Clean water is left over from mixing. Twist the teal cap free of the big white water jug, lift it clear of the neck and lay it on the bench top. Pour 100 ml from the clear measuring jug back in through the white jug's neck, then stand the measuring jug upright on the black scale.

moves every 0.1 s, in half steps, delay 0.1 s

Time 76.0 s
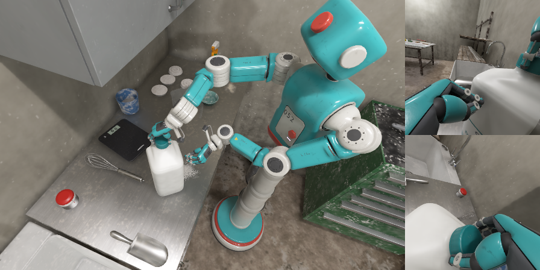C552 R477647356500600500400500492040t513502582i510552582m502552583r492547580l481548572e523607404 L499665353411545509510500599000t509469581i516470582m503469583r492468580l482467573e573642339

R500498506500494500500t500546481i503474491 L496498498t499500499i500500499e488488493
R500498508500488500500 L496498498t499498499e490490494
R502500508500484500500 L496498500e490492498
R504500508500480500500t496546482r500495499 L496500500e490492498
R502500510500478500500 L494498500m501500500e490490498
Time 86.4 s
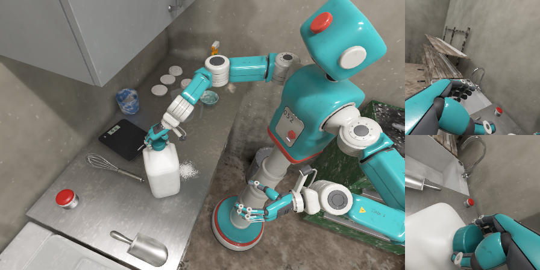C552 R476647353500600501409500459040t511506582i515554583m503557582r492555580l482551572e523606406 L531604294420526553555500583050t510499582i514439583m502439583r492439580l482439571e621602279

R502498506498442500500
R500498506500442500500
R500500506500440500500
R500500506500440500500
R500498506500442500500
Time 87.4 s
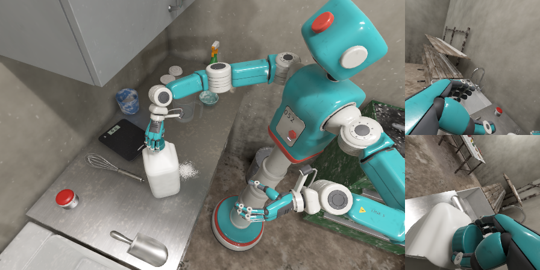C552 R476646354499600501485500401040t511506582i515555583m503557583r493554580l482551572e524607390 L531604294420526553555500583050t510499582i514439583m502439583r492439580l482439571e621602279

R508502504500494498500e505492478
hold
R504500504
hold
Rt496510499i499496499m500497499
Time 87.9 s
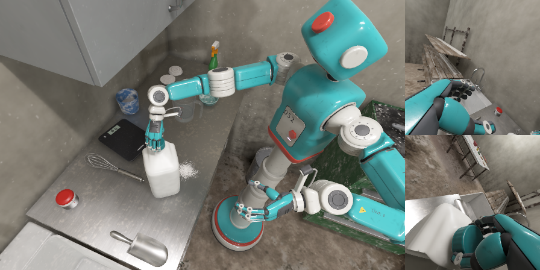C552 R476647354500600500490500401040t511505582i514554583m503556583r493554580l482551572e525606387 L531604294420526553555500583050t510499582i514439583m502439583r492439580l482439571e621602279

Rt499502500i500499500m500499500r500499500
Rt500498500i500502500m500502500r500502500l500502500
Rt499497500i500504500m500504500r500504500l500504500
Rt498495500i500508500m500507500r500509500l500507500
Rt497488498i500514499m500512500r500514500l500514496
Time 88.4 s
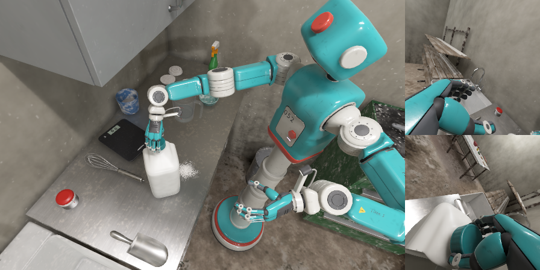C552 R476647354500600500490500401047t512501582i515557583m503559583r493557580l482554572e525606387 L531604294420526553555500583050t510499582i514439583m502439583r492439580l482439571e621602279

R508498504t498490499i499511499
Rt499495499r499507500
Rm499502500
hold
hold
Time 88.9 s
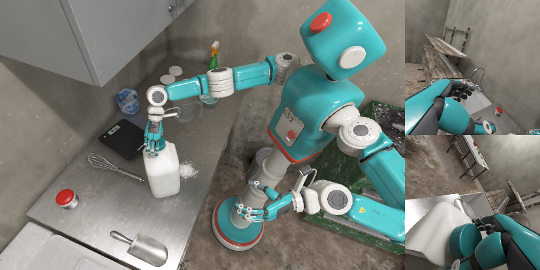C552 R476647353500600500490500401063t510492581i514570582m503570583r492570581l482567568e525606387 L531604294420526553555500583050t510499582i514439583m502439583r492439580l482439571e621602279

hold
hold
R506498504500512500500e494520538
R504498504500526500500
R504500508500542502500
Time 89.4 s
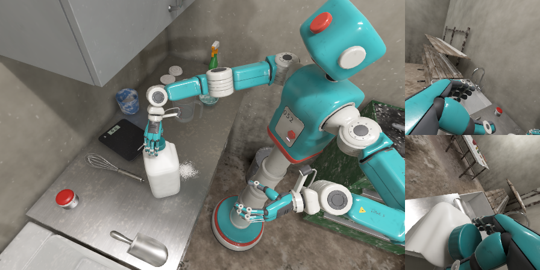C552 R475647353500600501483501401063t510492581i514570582m502570583r492570581l482567568e524609395 L531604294420526553555500583050t510499582i514439583m502439583r492439580l482439571e621602279

R506498504498558502500
R508496500498570500500
R506498500498576500500
R504498498498578500500
R504498498498578500500
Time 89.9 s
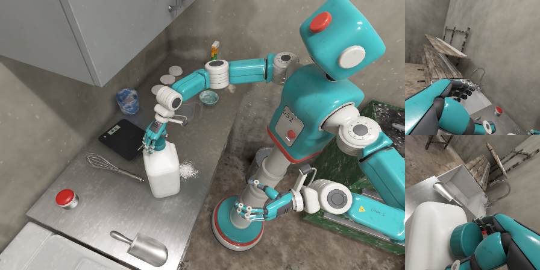C552 R475647354500600501431500428063t510492581i514570582m502570583r492570581l482567568e524611406 L531604294420526553555500583050t510499582i514439583m502439583r492439580l482439571e621602279

R502498500498580500500
R502498502498580500500
R502498504498580500500e498494462
R502498504500580500500
R500498504500578500500
